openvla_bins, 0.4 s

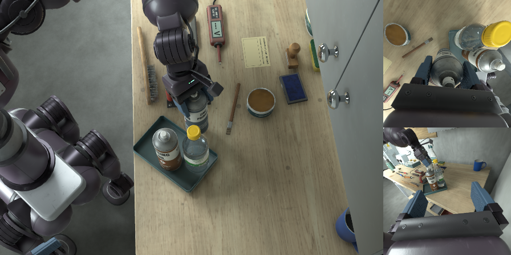R -242 269 893, 79 -55 28, 61 69 -39, 94. L 9 -62 1104, 27 64 72, -80 56 -20, 60. Camera 1175, -5 -40 -91

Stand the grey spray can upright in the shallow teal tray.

128 128 128 128 128 128 255 70 139 134 130 142 161 133
